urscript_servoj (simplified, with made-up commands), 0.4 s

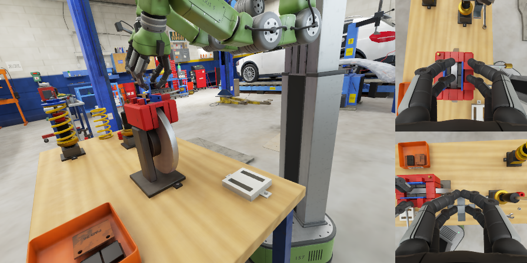R joints -31 25 59 37 141 119 -134, 615 137 349, 34 24 -91, 58 -82 0, 0, tips 19 -7 146, 18 6 146, -18 14 146, -18 -14 146. L joints 25 -12 86 45 87 -140 79, 544 266 311, 31 -43 -85, -81 -58 0, 22, tips 18 19 147, 18 -19 147, -18 -19 146, -18 19 146. Torso joints 737. Base. Camera 430 839 331, -2 -95 -32, -99 6 -11
right: servoj([-0.5477, 0.4450, 1.0253, 0.6510, 2.4665, 2.0767, -2.3302])
right: rq_move(255)
right: set_thumb([0.019, -0.007, 0.146])
right: set_index([0.018, 0.006, 0.146])
right: set_middle([-0.018, 0.014, 0.146])
right: set_ring([-0.018, -0.014, 0.146])
left: servoj([0.4289, -0.2100, 1.5077, 0.7879, 1.5201, -2.4411, 1.3762])
left: rq_move(210)
left: set_thumb([0.018, 0.019, 0.147])
left: set_index([0.018, -0.019, 0.147])
left: set_middle([-0.018, -0.019, 0.146])
left: set_ring([-0.018, 0.019, 0.146])
set_torso([0.737])
set_base([0.000, 0.000, 0.0000])

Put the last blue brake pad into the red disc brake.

right: servoj([-0.5697, 0.4579, 1.0073, 0.6476, 2.4639, 2.0639, -2.3046])
right: set_thumb([0.019, -0.005, 0.146])
right: set_index([0.018, 0.002, 0.145])
right: set_middle([-0.018, 0.010, 0.145])
right: set_ring([-0.018, -0.010, 0.145])
left: servoj([0.5875, -0.1910, 1.5645, 0.7856, 1.6915, -2.6215, 1.5277])
left: rq_move(106)
left: set_thumb([0.018, 0.047, 0.147])
left: set_index([0.018, -0.047, 0.147])
left: set_middle([-0.018, -0.047, 0.147])
left: set_ring([-0.018, 0.047, 0.147])
set_torso([0.738])
